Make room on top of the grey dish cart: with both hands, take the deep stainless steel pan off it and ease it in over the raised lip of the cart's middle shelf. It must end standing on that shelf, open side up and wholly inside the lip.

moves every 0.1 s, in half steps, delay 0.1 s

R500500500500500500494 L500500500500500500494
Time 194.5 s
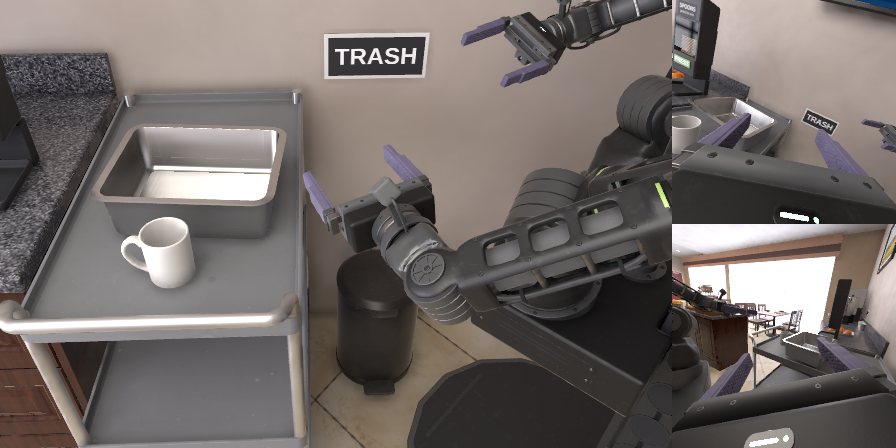C540 R569620508415507448448469580110e689576503 L504620420464507593592486536110e602574353

R489500500501502497500 L493500499497500497500
R473502503502504495488 L484498498492498493488
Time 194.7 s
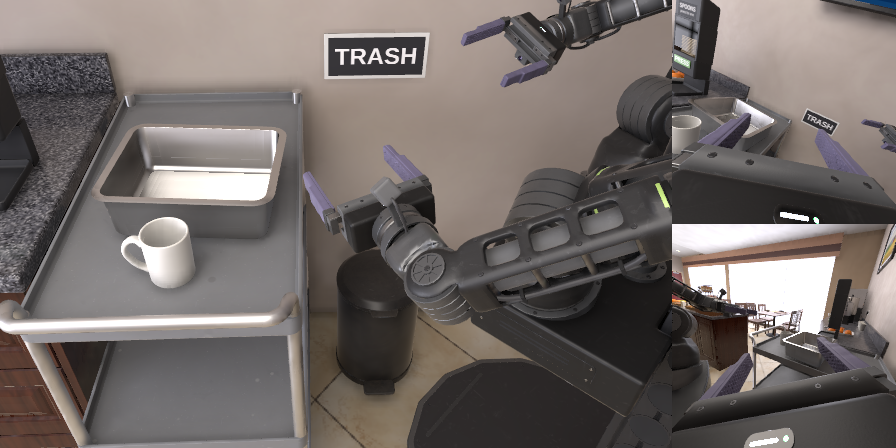C540 R568620508415507448449469580110e689576503 L504620420464507593592486536110e602574353

R448506506502510490500 L471496498488498488500
R423508508502514484493 L457496497481496482487
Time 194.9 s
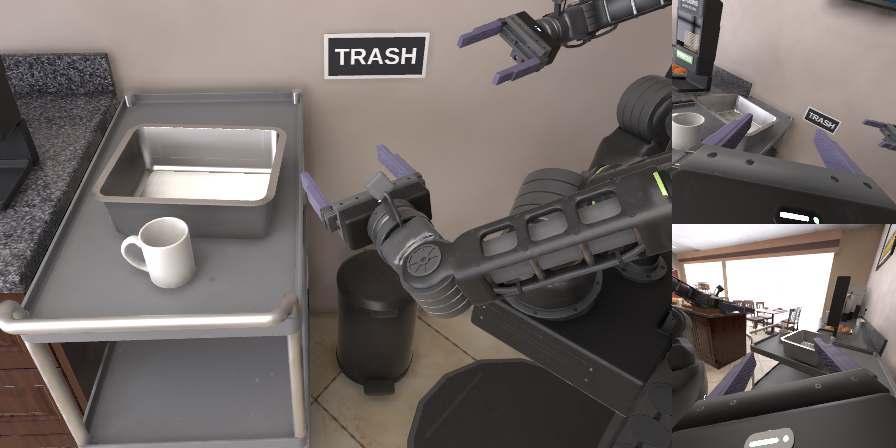C540 R564621508414510450449469581098e688575504 L502620420464512593591484538100e601573354

R407512507502516479500 L446498498479492477500
R399514508502518479494 L443498499480490476494
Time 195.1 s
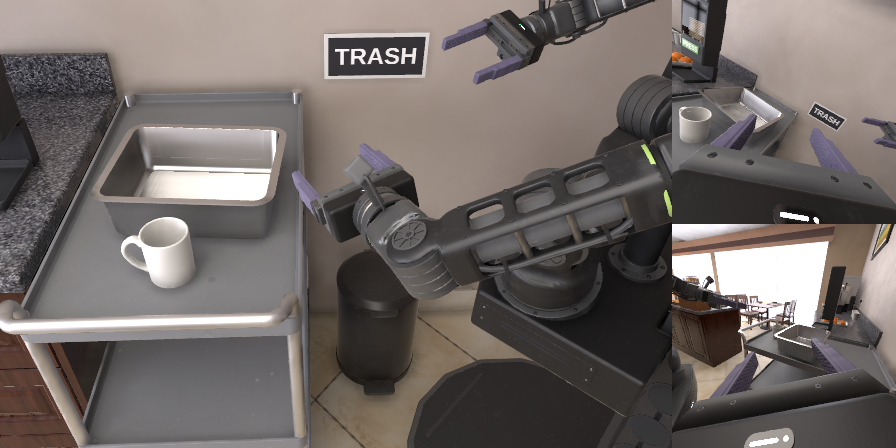C540 R555622509412516454452472583091e683571506 L496619419464522590589480541092e598569357

R397514509502520479500 L444500503483488477500
R399518508500518480494 L448504506484486479493
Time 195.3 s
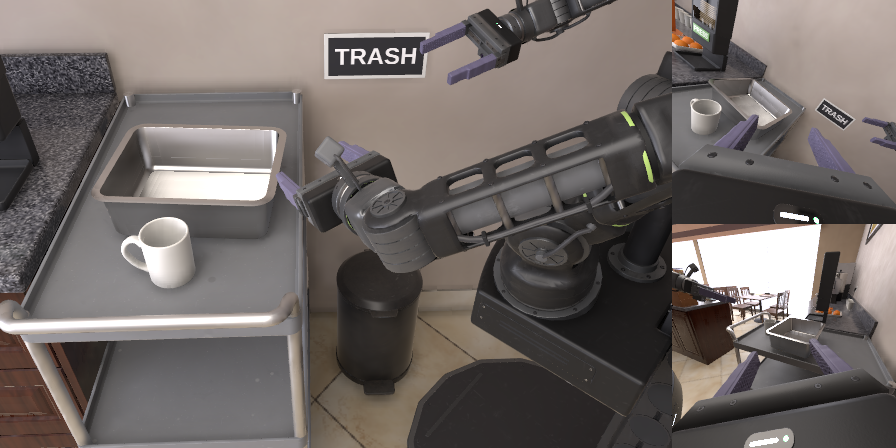C540 R541624510411526462456476587085e668564507 L488619420463535586584474547086e592563362

R405516508498518481500 L451508509487486482500
R409514508499518483500e357450422 L454510510491484484500
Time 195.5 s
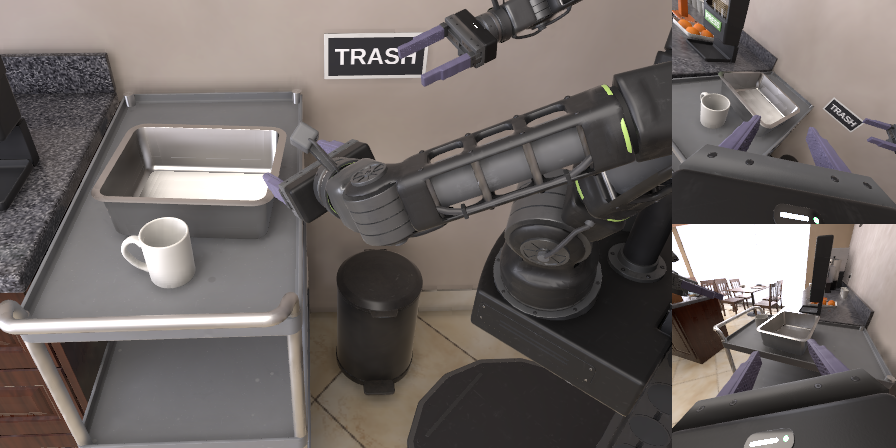C540 R533625510411531466458479589079e660560504 L484620420462541583581471552079e590562364

R411516507498516486494e363470425 L457510511493484485494
R407520507496516486500e375490438 L456512515493480485500
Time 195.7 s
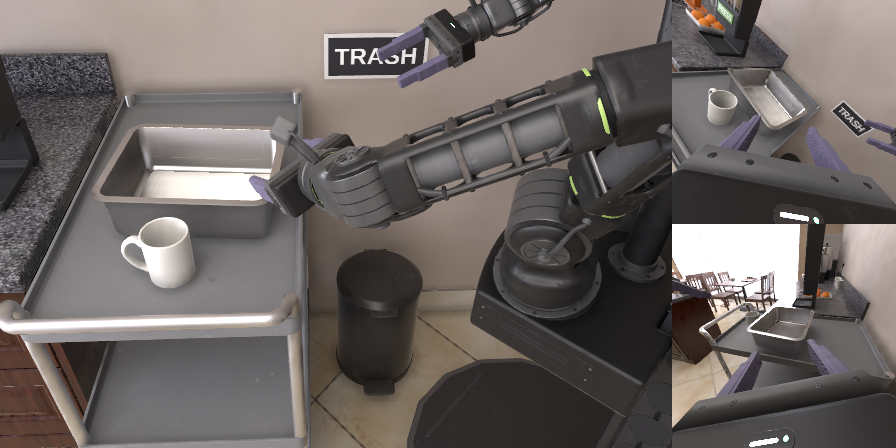C540 R523627511412536471463482591075e644554495 L479621421460546579575468557074e586560366

R402522507495518485494e387506448 L454518521492478486494
R401524505493518485500e396516455 L454522525492476488500
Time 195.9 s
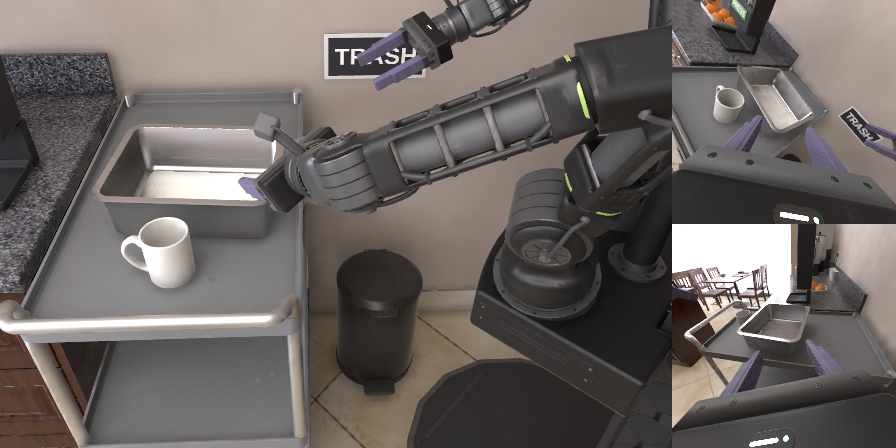C540 R509630511413543476468487594067e624553485 L472624424456552573567465565067e581558369

R402524502492518488493e404524462 L457524526494472492494
R402526502493518490500e411532468 L459528530496470495500
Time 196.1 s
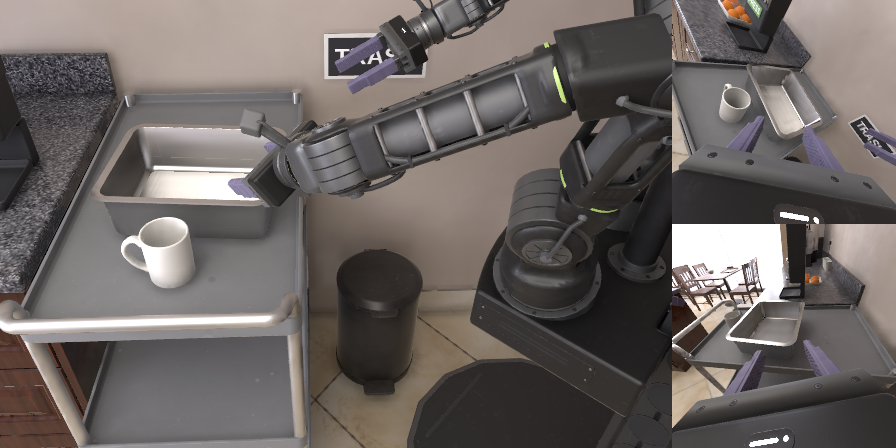C540 R498633512414547480473491596060e613556481 L467627427451555567558464573061e578557371

R405526503491518491494e416538474 L460532533497470497494
R405528503491518491500e418542478 L461534535495468498500
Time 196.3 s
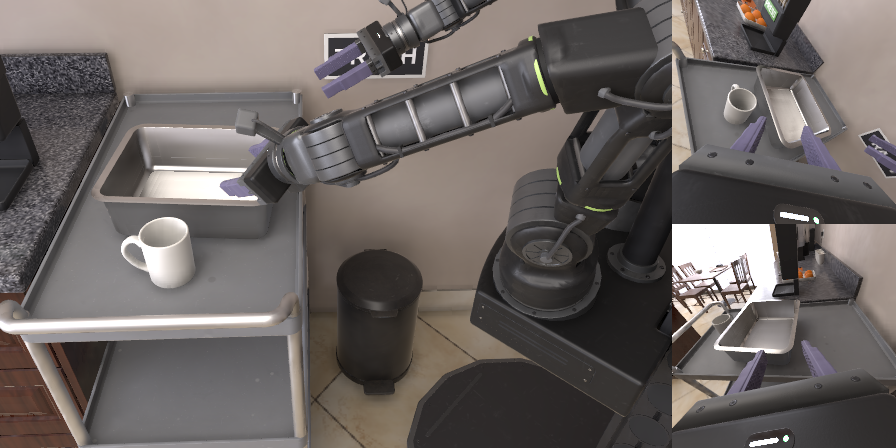C540 R487636512415550484479495598054e603560478 L462631431444557560549464579055e575556373

R407526502490518493494e424546482 L464536536494466501493
R411526503490516493500 L466536537494466505500
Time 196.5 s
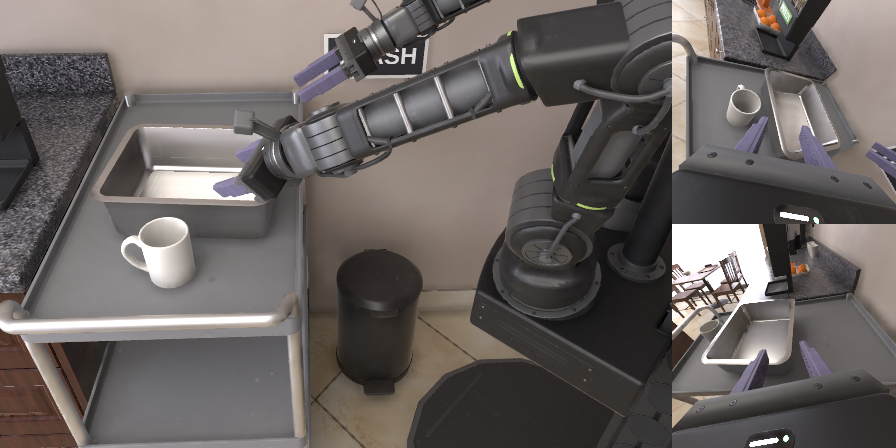C540 R476639512415552488485499599048e595565476 L457635435437558551538465586047e570555374

R419526501491516495500 L472538535492468506500
R425524499492516497500 L475538533492468506500
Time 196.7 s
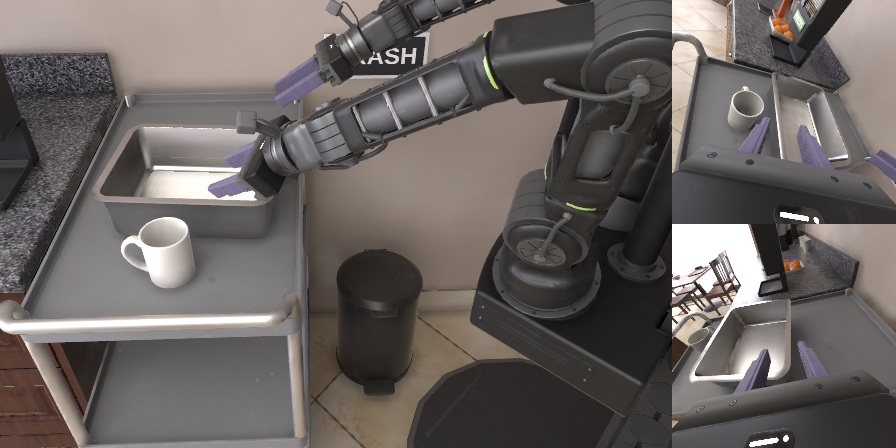C540 R467643512416554490491503600048e588571475 L453639439431559542528469591048e564556373

R429522499493516499500 L478536534491470509500
R433522502493516499500 L479534536492470510500
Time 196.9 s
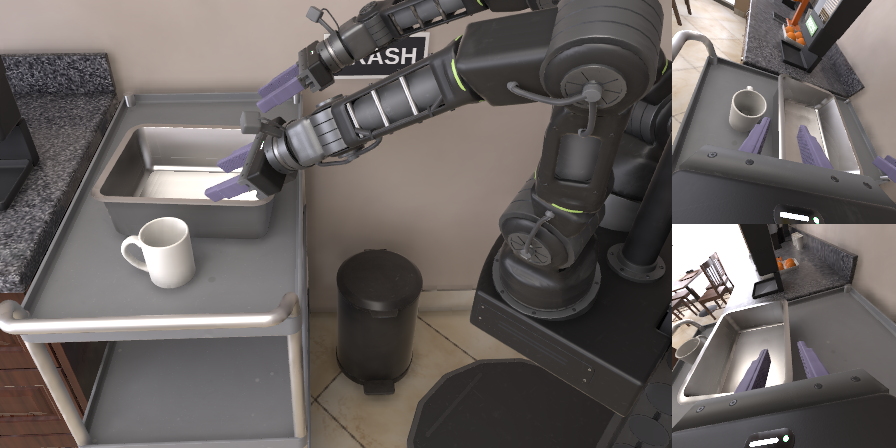C540 R460645511417555493495505600048e585573475 L451643441426558534520471594048e560557374

R439520501493514499500 L482530532492474510500
R457514502494510501500 L489522525493480508500
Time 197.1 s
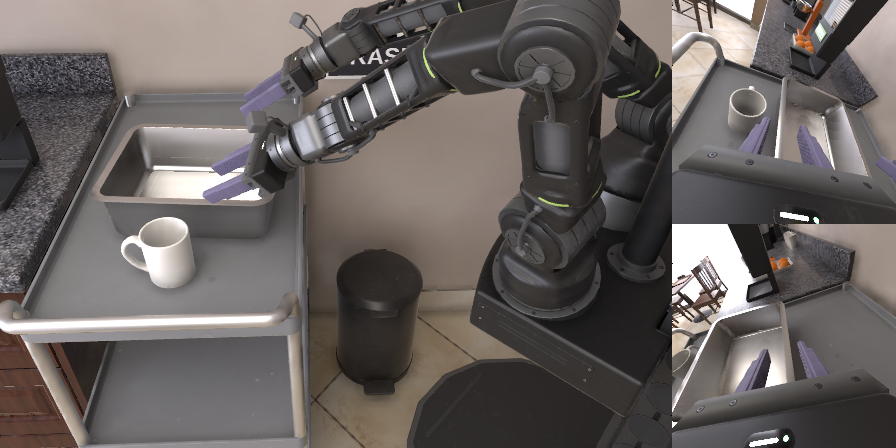C540 R453648511417556496500508600048e580579474 L448647445421557524511475596048e552556380

R476506500 L497512512495488504500
R492500501 L502502505
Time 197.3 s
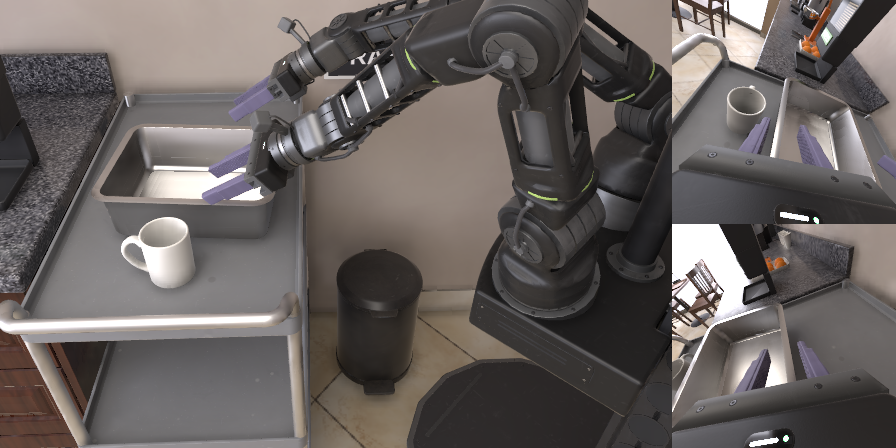C540 R448649511417556497503510599048e576584475 L447649448418555517505478597048e547556387

R500498500501502502500 L503500501499498503500
hold
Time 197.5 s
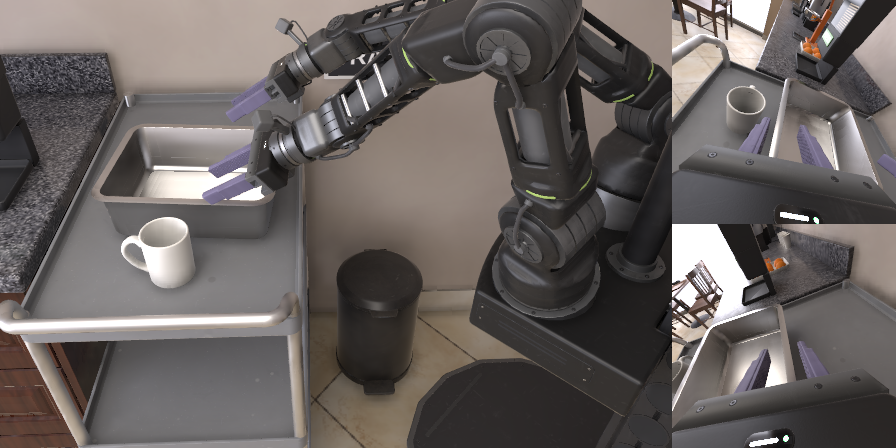C540 R448650511417555497504510599048e575585475 L447649448418555516504478597048e546557389

L503498501500500500500
hold
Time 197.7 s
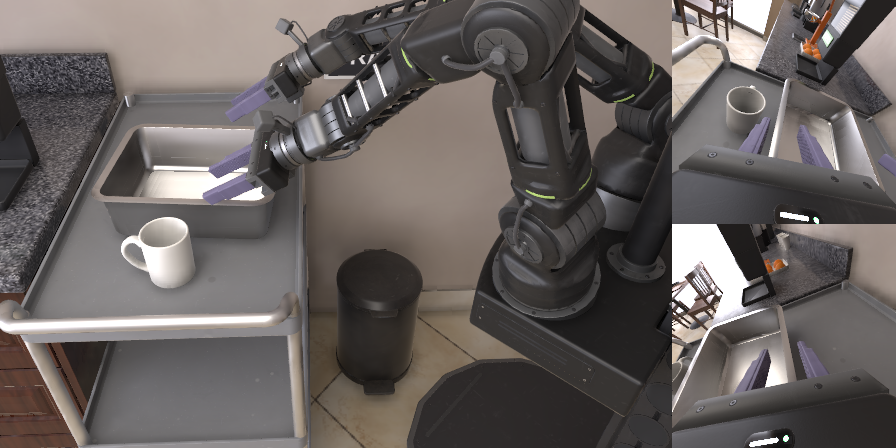C540 R448650511416555498504510599048e576585475 L447650448418554515504478598048e545557389

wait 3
R504496500 L504496498
R507496501 L506496499
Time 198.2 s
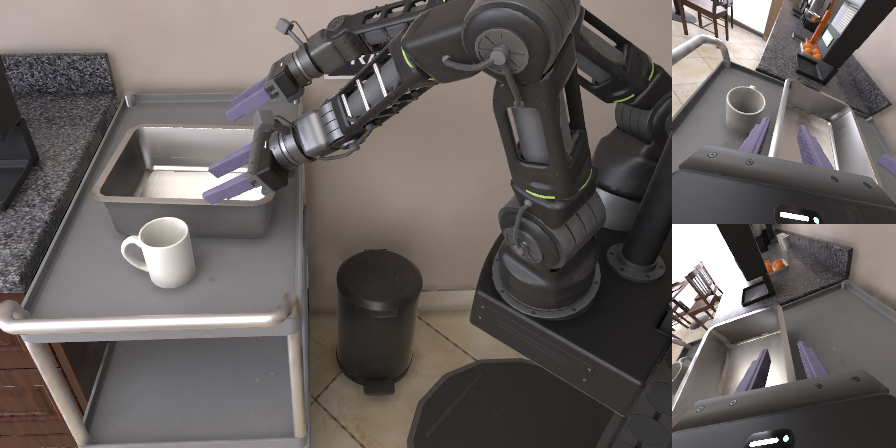C540 R448650511416555498504510599048e576585475 L447650448418555516504478597048e545557389

hold
hold
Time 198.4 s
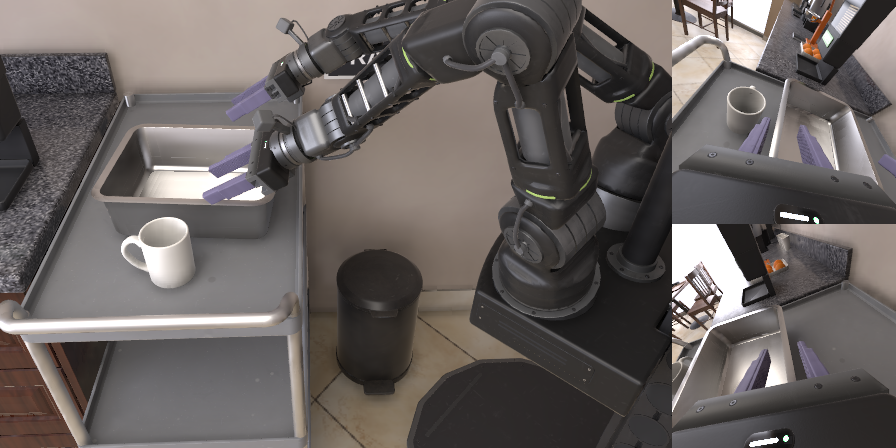C540 R448649511416555498504510599048e576584475 L447649448418555516504478597048e546557389

hold
R495508498500500500497e489516496 L496508500500500500497
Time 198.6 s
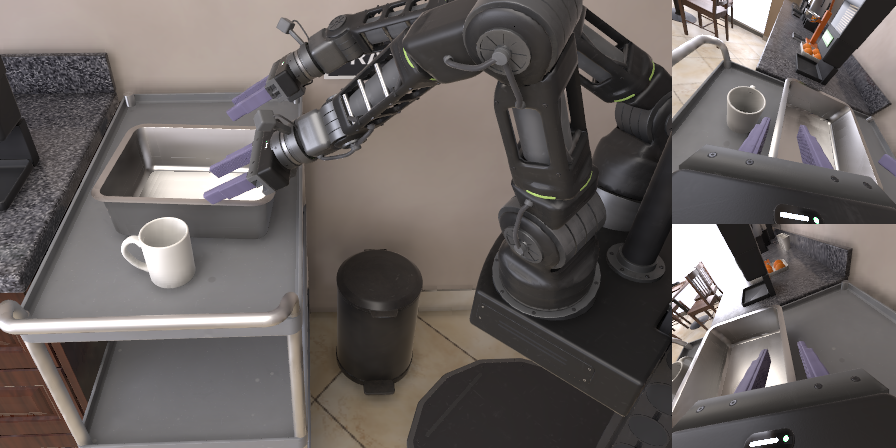C540 R448649511416555498504510599048e576584475 L447649448418555516504478597048e546557389

R486518498500500500495 L487520501500500500495
R474530496 L475532503
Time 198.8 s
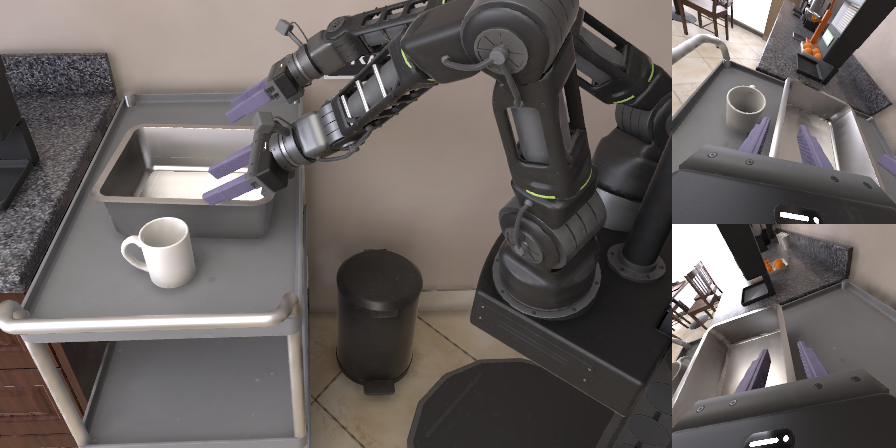C540 R447651511417555498504510599048e575586474 L446651448418555515504478597048e545557390

R466540498 L468538506
R462542498 L462540508
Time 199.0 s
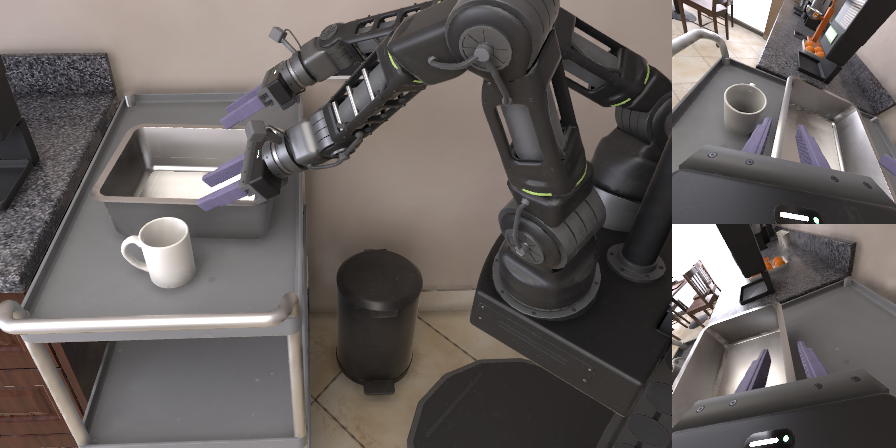C540 R442656511417555498504510599043e571593476 L442656448418555515504478598043e539558396

R462536499500500500495 L461536506500500500495
R470524501 L472524506
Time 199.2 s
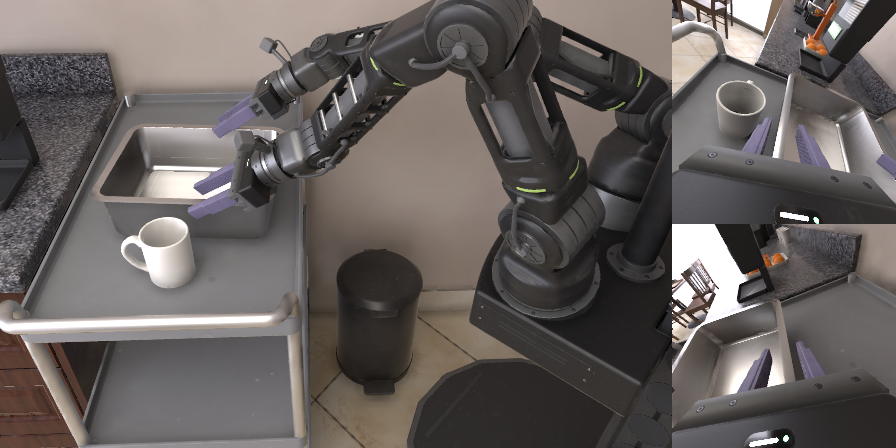C540 R439660510417556498504510599039e570596476 L438660449418555515504478598038e537559398

R480514500 L483514506
R493504499
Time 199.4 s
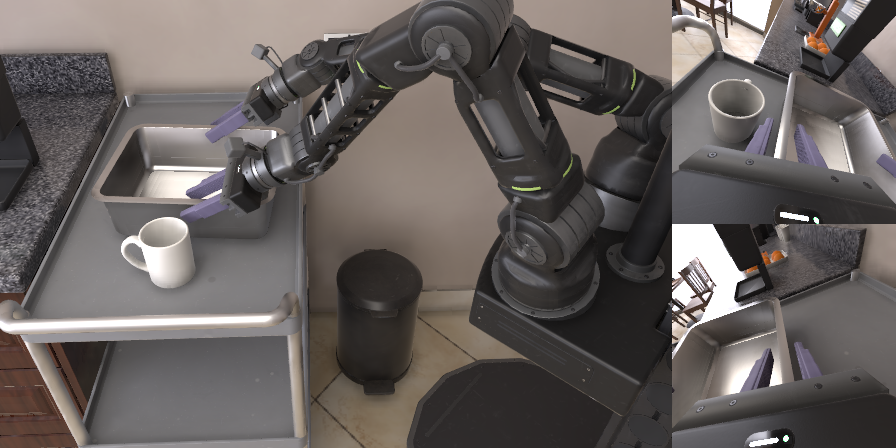C540 R435663511417556498504510599038e567602478 L435663450418555515503478598038e534561401

L500498500
hold
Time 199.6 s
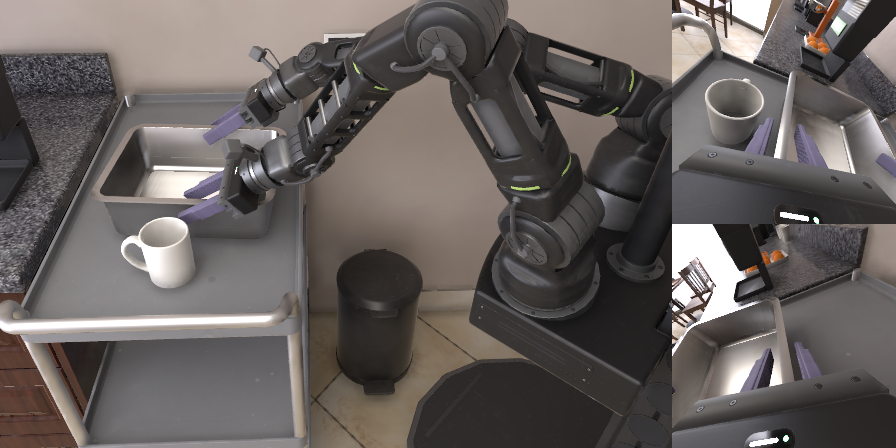C540 R434663510417556498504510599038e566604479 L434663450418555515504478598038e533562402

R503498501499500503462 L503498501501500502462
hold
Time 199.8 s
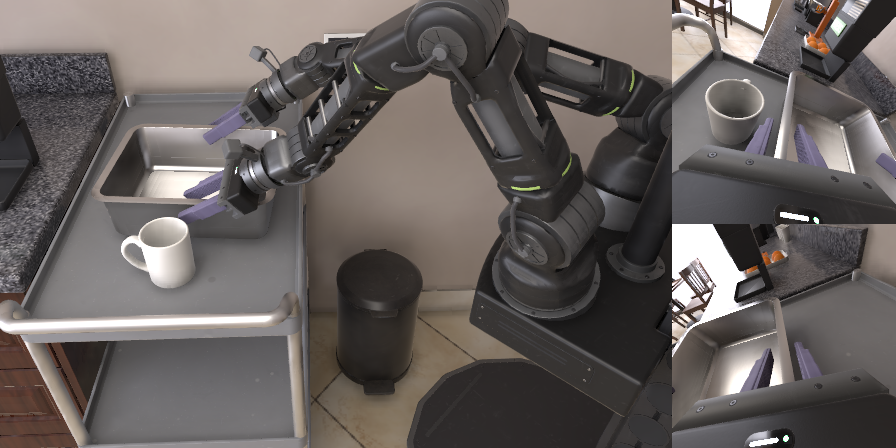C540 R434663510417555498504510599038e567604479 L434663450418555515504478597038e533562402

R503498501500500500500
hold
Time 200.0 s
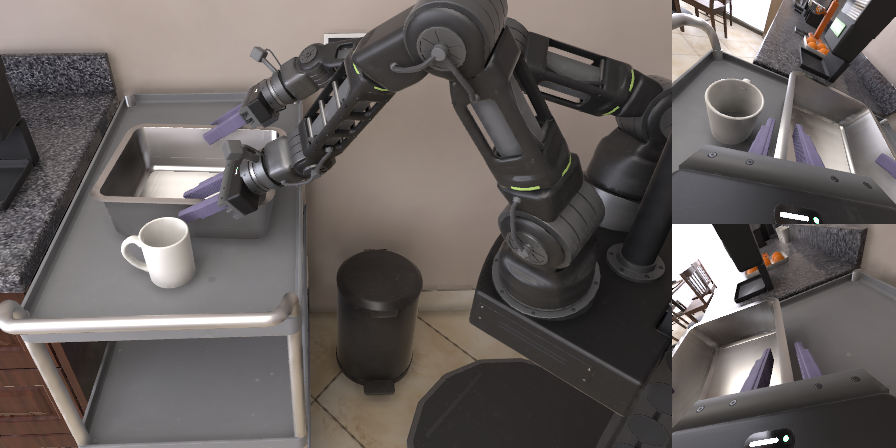C540 R434663511416555497504511599038e567604479 L434663450418554516504478597028e532562402

hold
R504498500
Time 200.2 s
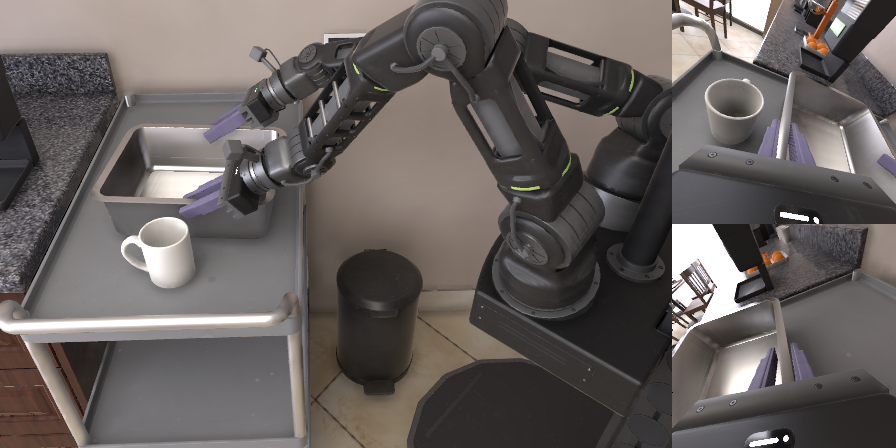C540 R434663510417555497504511599020e567604479 L434663450418554516504478597017e532562402

hold
hold
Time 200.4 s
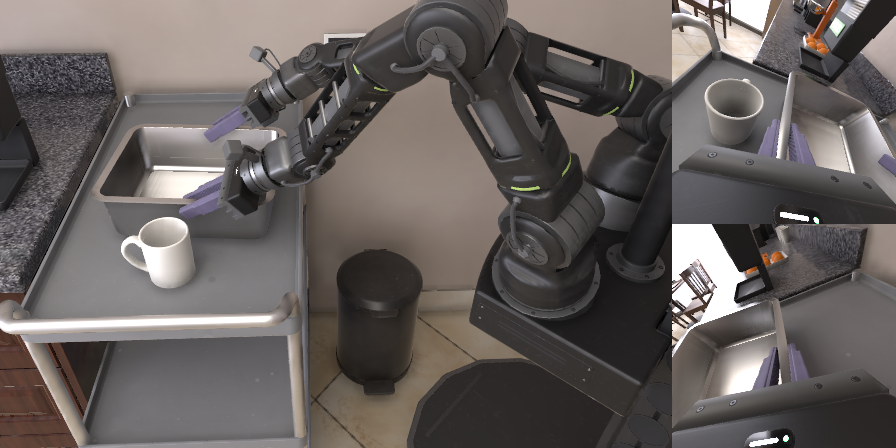C540 R434663511417555498504511599017e567604479 L434663450418554516504478597017e532562402

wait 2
R507484501 L504484500
R512470503 L511470504
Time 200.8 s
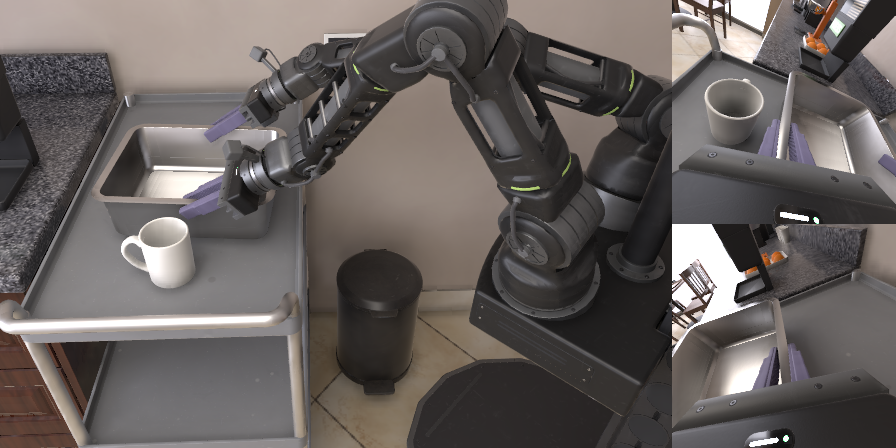C540 R434663511417555498504511599017e567604479 L434663450418554516504478597017e532562402

R527452512501500502500 L525454511500500500500
R547446521e524442489 L542448521
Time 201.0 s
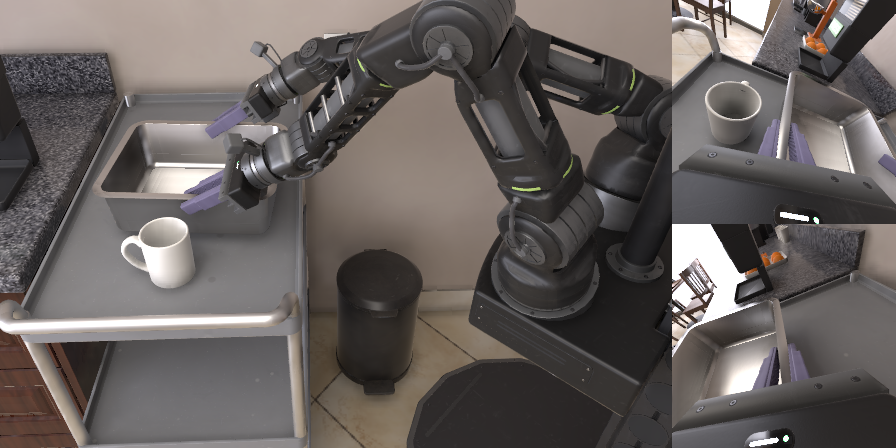C540 R436660511417556498505511599017e567602478 L436660451418555516504478598017e534561401

R567452531501502502500 L562454531501502502500
R583464537 L575466539
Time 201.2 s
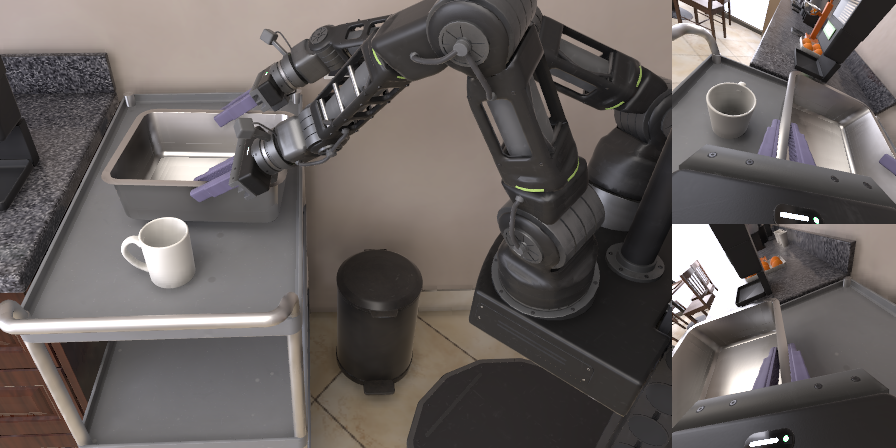C540 R442654514417555499505510599017e570595477 L441655453418555516505478598017e538559398

R593478541500502500500 L582478542501502502500
R595488541498502501500e544442511 L586488540501502502500
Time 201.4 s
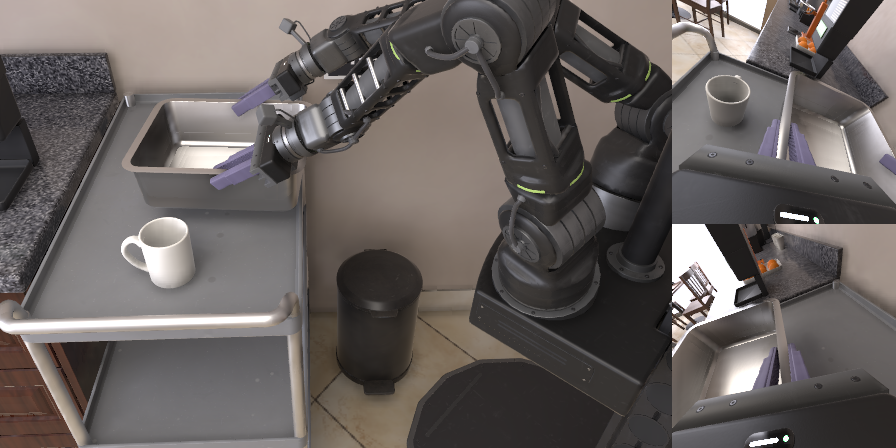C540 R451651519417555500506510599017e575586477 L450652458419555517506478597017e542557396

R594496539e542452512 L587492542501502502500
R595496541e542456516 L589494541501502502500
